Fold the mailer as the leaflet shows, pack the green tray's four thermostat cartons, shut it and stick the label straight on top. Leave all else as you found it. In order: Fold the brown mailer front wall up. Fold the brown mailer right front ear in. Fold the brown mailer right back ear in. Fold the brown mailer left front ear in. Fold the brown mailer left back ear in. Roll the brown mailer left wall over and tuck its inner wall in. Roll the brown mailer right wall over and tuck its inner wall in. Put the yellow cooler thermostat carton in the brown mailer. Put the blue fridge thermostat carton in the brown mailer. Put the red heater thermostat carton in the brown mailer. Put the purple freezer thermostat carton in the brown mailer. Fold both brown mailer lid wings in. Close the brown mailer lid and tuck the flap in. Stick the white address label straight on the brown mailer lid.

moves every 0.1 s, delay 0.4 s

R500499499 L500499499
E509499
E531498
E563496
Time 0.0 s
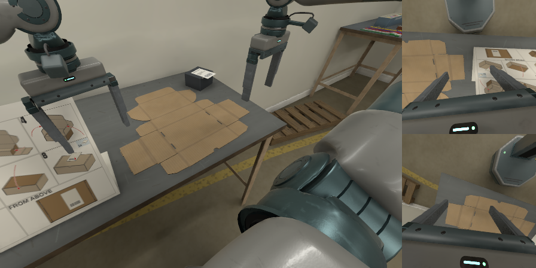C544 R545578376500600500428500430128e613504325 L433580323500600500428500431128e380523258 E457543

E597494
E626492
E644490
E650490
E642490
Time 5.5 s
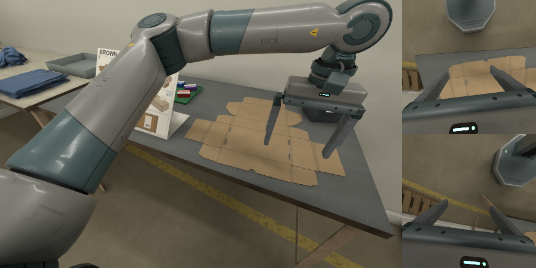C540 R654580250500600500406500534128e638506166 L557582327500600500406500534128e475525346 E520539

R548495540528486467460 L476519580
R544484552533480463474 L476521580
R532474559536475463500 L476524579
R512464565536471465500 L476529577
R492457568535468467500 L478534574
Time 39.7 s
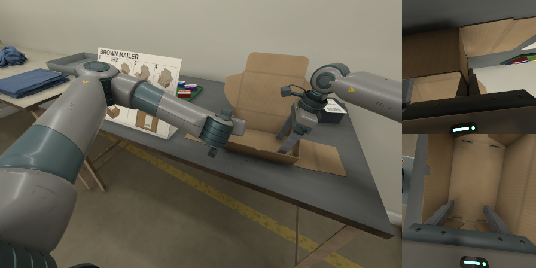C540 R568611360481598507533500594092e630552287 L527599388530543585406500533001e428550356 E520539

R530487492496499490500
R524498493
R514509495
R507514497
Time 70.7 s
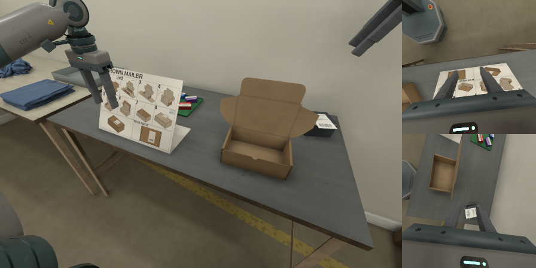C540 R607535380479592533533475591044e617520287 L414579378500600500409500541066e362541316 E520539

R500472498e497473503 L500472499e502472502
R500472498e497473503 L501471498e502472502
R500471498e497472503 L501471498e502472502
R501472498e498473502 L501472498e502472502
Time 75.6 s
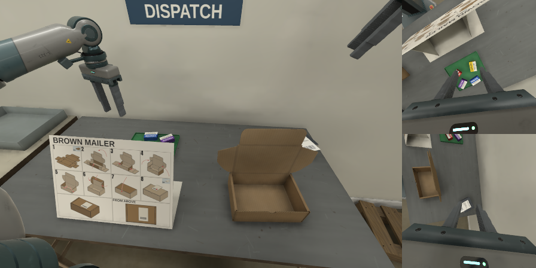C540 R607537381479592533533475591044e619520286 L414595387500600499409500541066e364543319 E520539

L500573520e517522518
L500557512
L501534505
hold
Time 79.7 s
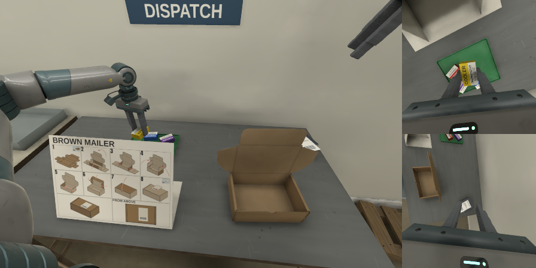C540 R607536380479592533533475591044e618520286 L432621395500600501406500534043e375546331 E520539

L568459458499495500500e538470517
L569466454499495500500e541472517
L570473450499495499500e543474516
L569481446499495499500
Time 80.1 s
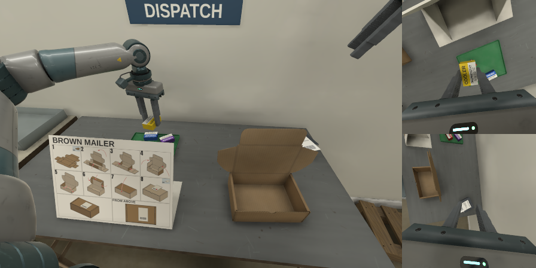C540 R607536380479592533533475591044e618520286 L449605387500600501404500529043e381540334 E520539

L568489443500495499500
L566498440500495500500e552482515
L566505438499495499500e556484515
L564511438499495499500e560486514
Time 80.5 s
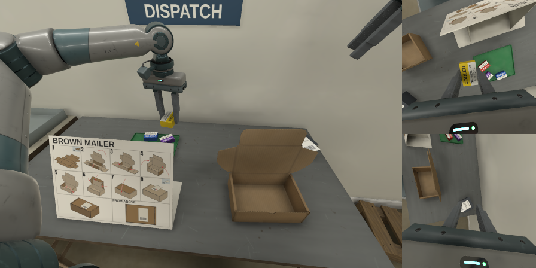C540 R607537380479592533533475591044e619520286 L471593373499600501403499524043e393531339 E520539

L564516439499494499500e564490513
L563522440499494499500e569495512
L563527442499495499500e574499510
L563532446499495499500e577504508
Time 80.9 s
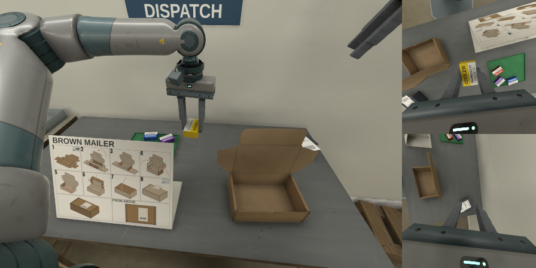C540 R607536380479592533533475591044e618520286 L493591355499600501402499518043e409523344 E520539

L564537450500495499500e581510506
L566541458500495499500e582516503
L568544466500495499500e584523499
L571546480500495499500e578529497
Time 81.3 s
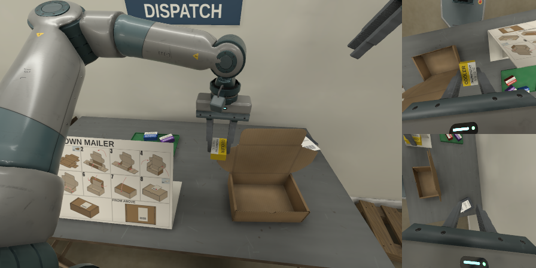C540 R607536380479592533533475591044e618520286 L513597337499600501401499512043e430520348 E520539

L572548493500495499500e574536494
L570549509500496499500e565541493
L565550519e557544492
L551545523
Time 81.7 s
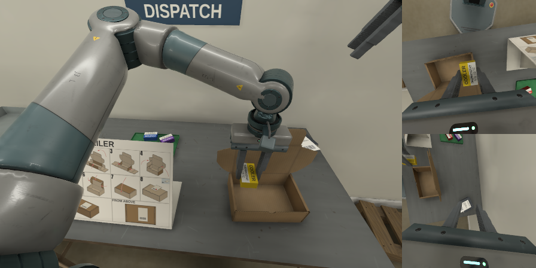C540 R607537380479592533533475591044e618520286 L537612322499600500400499505043e463525349 E520539

L535538521
L518524514
L507512508501500498500
hold
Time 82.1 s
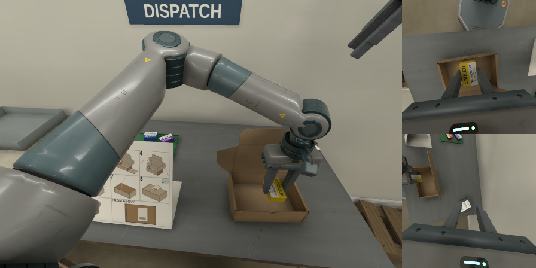C540 R607537380479592533533475591044e618520286 L559627324498600499400498501043e483538346 E520539

hold
hold
hold
hold
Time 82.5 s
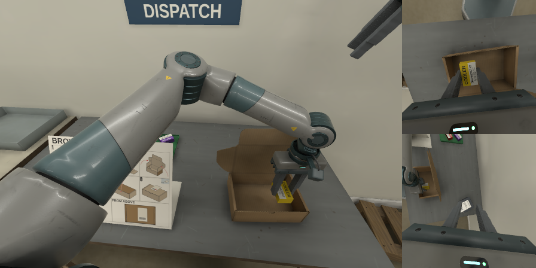C540 R606537380479592533533475591044e618520286 L565635328499600500400499501043e486543346 E520539

hold
L497499500
hold
hold
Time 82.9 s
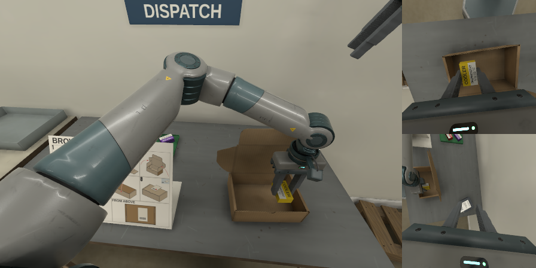C540 R607537380479592533533475591044e618520286 L566636328500600500400500501043e486543346 E520539

L498499500
hold
hold
L499516500
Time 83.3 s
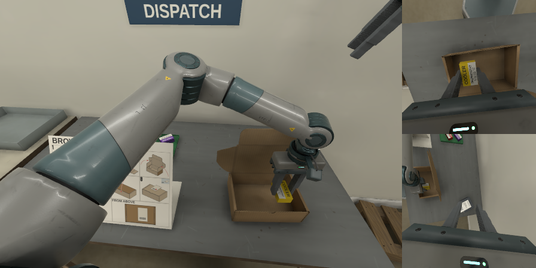C540 R606537380479592533533475591044e618520286 L565636328500600500400500501043e486543346 E520539

L500533501500499500500
L499545500
L500545500
L499538500
L499531500
L498523499
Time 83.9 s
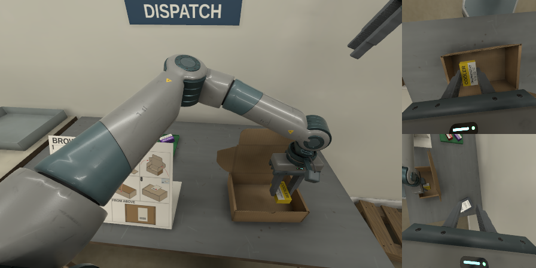C540 R606537380479592533533475591044e618520286 L565640329500600500400500501043e486545346 E520539

L498515499
L499509499
L499503499500500500517
hold
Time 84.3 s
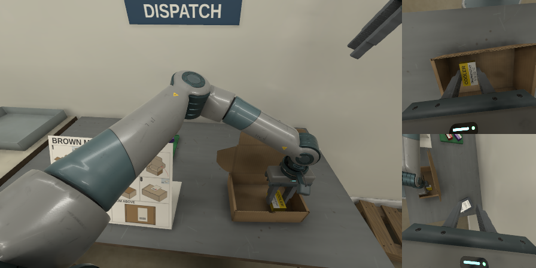C540 R606537380479592533533475591044e618520286 L565653329500600500400500500043e488555346 E520539

hold
hold
L499496500
L499484500
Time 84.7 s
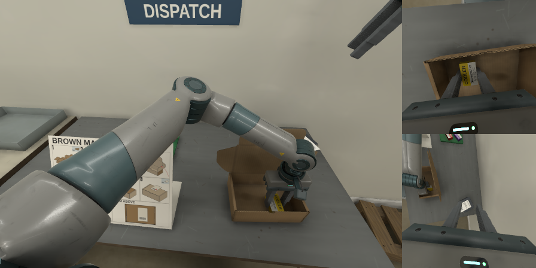C540 R606537380479592533533475591044e618520286 L565658329500600500400500500048e489557346 E520539

L498468500e495478501
L490446498
L479429496500499500506
L463422495500494500500
L450423494500488500500
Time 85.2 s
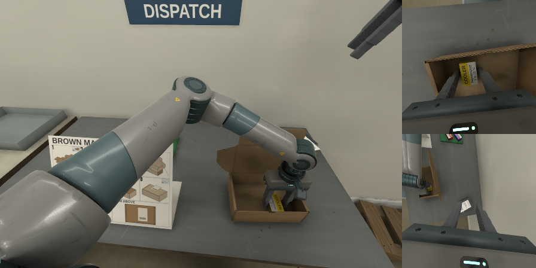C540 R606537380479592533533475591044e618520286 L565657329500600500400500500060e488557346 E520539

L437429495500482500500e439446507
L429435497499478500500
L424441501499476501500
L420447505499475501500
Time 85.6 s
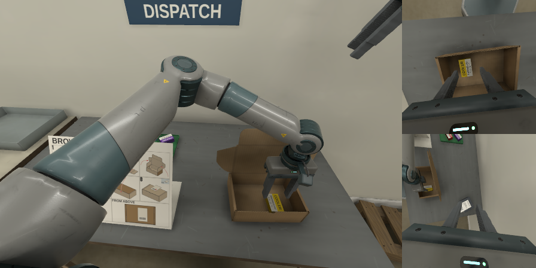C540 R606537380479592533533475591044e618520286 L560637328500600500400500499066e482543348 E520539

L418453513499476501500e414470495
L417459521499476501500e410477492
L420467535499476501500e411488490
L425476548499475501500e416500489
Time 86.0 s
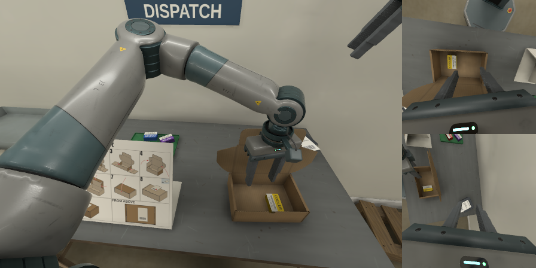C540 R607537380479592533533475591044e618520286 L540616327501600501403501477066e461526350 E520539

L432488562500475501500e427511490
L439499571500475501500e441517492
L447507577500476501500e455521495
L451513580500476501500e467522498
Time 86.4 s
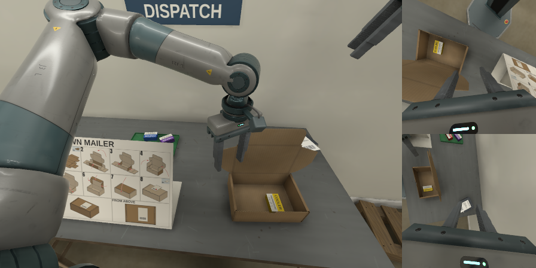C540 R607537380479592533533475591044e618520286 L512601335501600500414501450066e425517346 E520539

L452518580500476501500e476523500
L451520580501475501500e481523501
L448522577501475501500e484522501
L445522575501475501500e488522502
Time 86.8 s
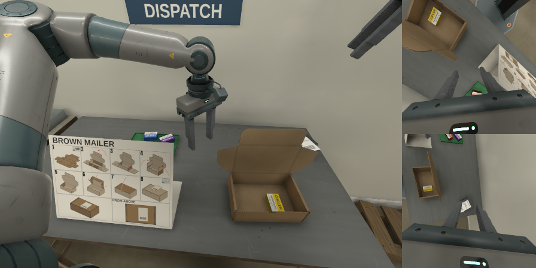C540 R607536380479592533533475591044e618520286 L495599354501600500428500431066e411521344 E520539

L440523572501476501500e489522502
L436523568501476501500e490522502
L432524564502476501500e491522502
L430526560502475501500e494523503
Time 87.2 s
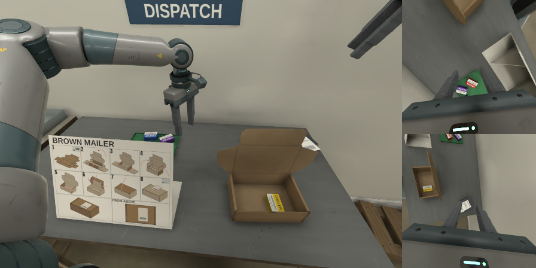C540 R607537380479592533533475591044e618520286 L479605379500600499449499414066e402528343 E520539

L429530557502475501500e498525505
L429536553501476501500e503529507
L434547546501481501500e508533510
L441557538501487501500
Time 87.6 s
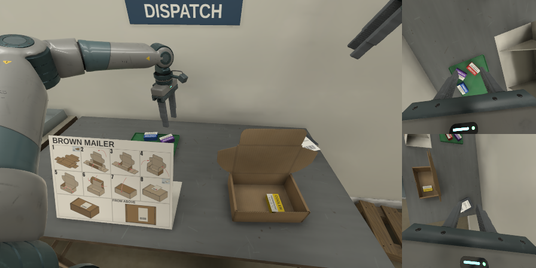C540 R607537380479592533533475591044e619520286 L460613401500600499474499403066e398534343 E520539

L458557527
L474550516502497501500
L489532507
L496516501
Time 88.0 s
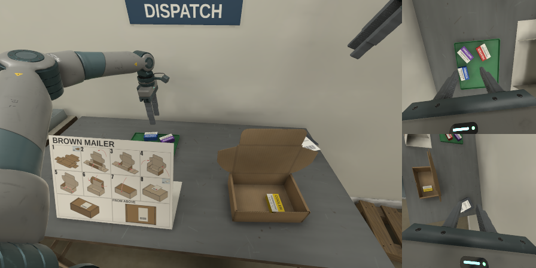C540 R607536380479592533533475591044e619520286 L438623419501600499500499400066e397542345 E520539

hold
hold
hold
hold
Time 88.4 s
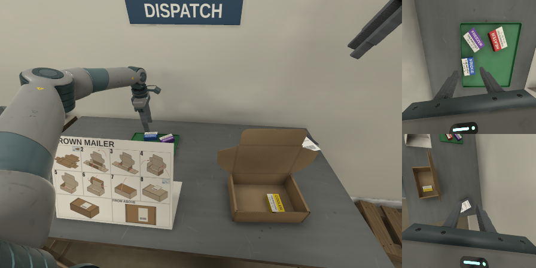C540 R607537380479592533533475591044e619520285 L427640426500600499506499400066e400552346 E520539

hold
hold
L502498498
hold
